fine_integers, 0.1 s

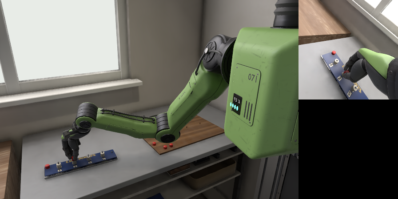R 538 -405 48, 0 0 -100, 63 -78 0, 6, tips 15 35 124, 24 55 125, 7 57 125, -10 43 56. Base. Camera 393 357 538, -19 -92 -34, -98 21 -1
53838,-40515,4829,-29593,-10482,36,622,1498,3478,12389,2374,5460,12450,676,5740,12497,-986,4275,5575,0,0,0

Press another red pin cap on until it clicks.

53845,-40532,4371,-29544,-10610,38,0,1789,5832,11477,2037,4035,11785,594,4741,12044,-981,4191,5635,3,0,-3
